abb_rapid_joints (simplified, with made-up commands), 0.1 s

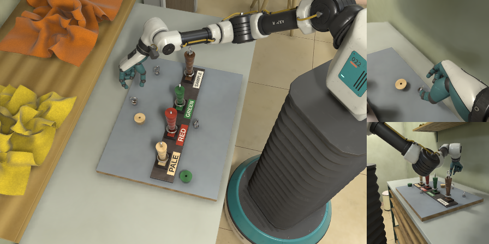R joints 17 46 86 47 -64 23, 523 -495 148, 10 26 -96, 93 -36 0, 25, tips 15 19 124, 15 75 126, 6 43 74, -10 40 66, -22 39 59. Torso joints 442. Base. Camera 754 261 1162, -26 -44 -86, -86 50 0
MoveAbsJ [17.2,45.8,85.6,46.6,-64.3,23.1], v10, fine, tool0;
g_MoveTo 25.3;
Set_thumb [15.1,18.7,124.2];
Set_index [15.5,74.5,125.5];
Set_middle [6.0,43.4,74.4];
Set_ring [-10.0,40.3,65.5];
Set_little [-21.5,39.1,59.2];
Set_torso [442.2];
Set_base [0.0,0.0,0.0];

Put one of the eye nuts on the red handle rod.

MoveAbsJ [24.0,42.9,68.4,55.4,-60.9,0.3], v800, fine, tool0;
Set_thumb [15.3,18.6,124.2];
Set_index [15.6,74.6,125.5];
Set_middle [5.9,44.1,74.0];
Set_ring [-10.1,40.2,65.3];
Set_little [-21.1,39.2,59.3];
Set_base [0.0,0.1,0.0];
